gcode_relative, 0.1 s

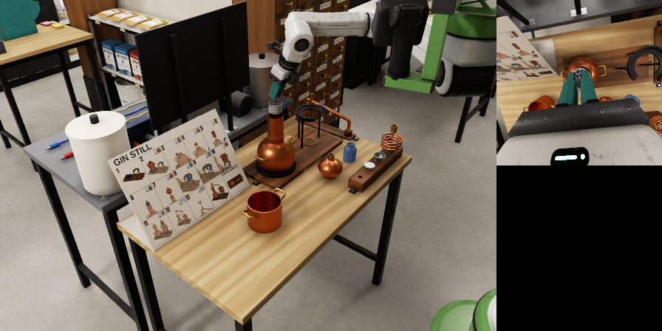R 881 -101 312, 40 -7 -91, -18 -98 0, 12. Base. Camera 278 1081 921, 43 -71 -56, -87 -50 -4

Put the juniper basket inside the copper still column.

G91 G1 X0.3 Y0.1 Z-4.2 A0.0 B0.0 C0.0 S0.0
